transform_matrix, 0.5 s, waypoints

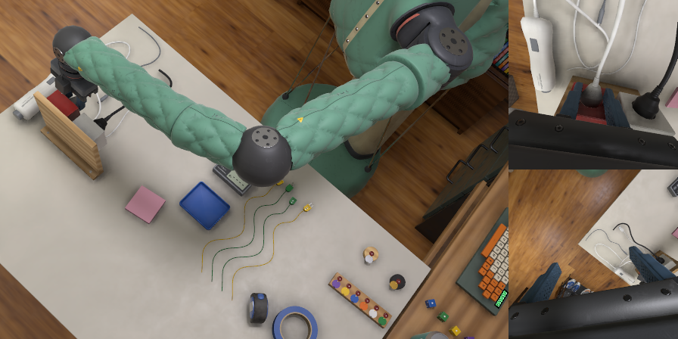R 628 -132 449, 0 0 -100, 0 100 0, 110. L 924 91 133, 14 8 -99, -58 81 -2, 34. Camera 840 800 1388, -24 -33 -92, -96 24 16
right matrix: -1.000 0.000 -0.002 0.628 0.000 1.000 0.000 -0.132 0.002 0.000 -1.000 0.449; gripper: 0.110
left matrix: -0.802 -0.581 0.139 0.924 -0.576 0.813 0.079 0.091 -0.158 -0.017 -0.987 0.133; gripper: 0.034

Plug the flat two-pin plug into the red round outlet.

right matrix: -1.000 0.000 -0.002 0.628 0.000 1.000 -0.002 -0.131 0.002 -0.002 -1.000 0.449
left matrix: -0.798 -0.584 0.149 0.931 -0.578 0.812 0.086 0.097 -0.171 -0.017 -0.985 0.133; gripper: 0.000
